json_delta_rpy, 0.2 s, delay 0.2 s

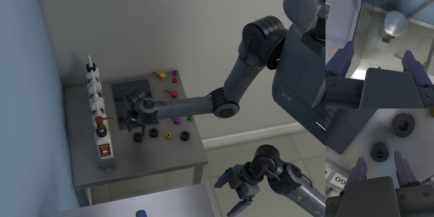R 353 -521 817, 0 0 -100, -52 85 0, 54. L 349 -3 1034, 47 -15 -87, -30 -96 0, 94. Base. Camera 864 371 2243, -36 -51 -78, -81 58 0

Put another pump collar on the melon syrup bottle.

{"right": {"position": {"x": -0.4, "y": -0.2, "z": -19.5}}}
